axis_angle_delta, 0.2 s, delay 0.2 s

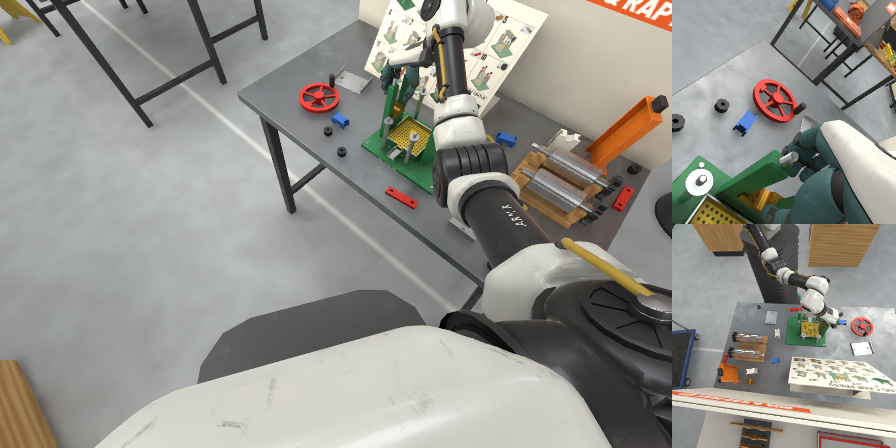R 645 -334 142, 0 0 -100, 81 58 0, 38, tips 15 20 124, 21 73 125, 4 73 125, -13 74 121, -28 76 109. Base. Camera 71 -21 637, 44 -12 -89, -25 -97 1

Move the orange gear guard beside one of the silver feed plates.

position: 0.0 -0.2 7.5; rotation: 0.71 -0.01 -0.71 0.1; gripper: 3.8; thumb: 0.0 0.0 0.0; index: 0.0 0.0 0.0; middle: 0.0 0.0 0.0; ring: 0.0 0.0 0.0; little: 0.0 0.0 0.0
base: 0.0 0.0 0.0
